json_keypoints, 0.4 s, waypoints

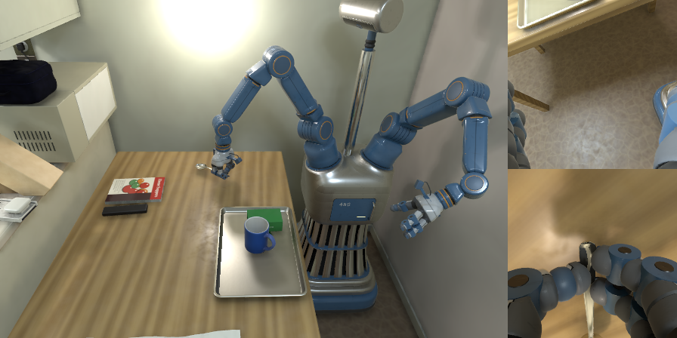R 116 -554 51, 0 0 -100, 76 -65 0, 0, tips 0 -13 108, 15 9 111, -15 9 112. L 494 19 139, -2 -81 -58, -96 18 -22, 115, tips 0 72 116, 15 -71 117, -15 -71 117. Camera 1251 -489 833, -83 4 -56, 4 100 2
{"right": {"points": [115.8, -554.4, 171.3, 108.0, -548.0, 51.3, 123.3, -561.0, 51.3], "thumb": [0.0, -12.8, 107.9], "index": [15.4, 8.6, 111.2], "middle": [-14.9, 9.1, 111.5]}, "left": {"points": [496.3, 116.6, 208.5, 429.3, 31.2, 123.9, 558.2, 6.7, 153.6], "thumb": [0.0, 72.0, 115.6], "index": [15.2, -70.7, 117.3], "middle": [-15.2, -70.7, 117.3]}}

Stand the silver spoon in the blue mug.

{"right": {"points": [156.5, -540.7, 294.7, 153.3, -530.6, 174.8, 168.3, -543.9, 174.9], "thumb": [0.0, -10.5, 106.2], "index": [15.1, 7.6, 110.4], "middle": [-15.1, 7.7, 110.5]}, "left": {"points": [496.3, 116.7, 208.3, 429.4, 31.2, 123.8, 558.3, 6.7, 153.5]}}
